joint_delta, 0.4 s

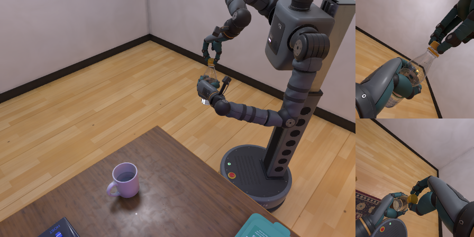R joints 119 -4 -101 98 -82 106 -34, 358 20 252, 0 0 -100, 63 -78 0, 23, tips 14 26 124, 23 63 125, 6 66 125, -10 43 56, -22 42 51. L joints 1 13 -3 103 92 -73 4, 344 -6 135, -39 -89 -22, -90 42 -10, 26, tips 16 -24 122, 21 -69 125, 4 -62 124, -13 -68 121, -28 -75 109. Torso joints 693. Camera 522 954 769, -2 -74 -67, -100 3 0

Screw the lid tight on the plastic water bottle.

R469418441246710594793485t504521494i499492497m500491497r500501500l500500500 L497499501502499502496485t500474493i500516496m501506497r500505498l501502500
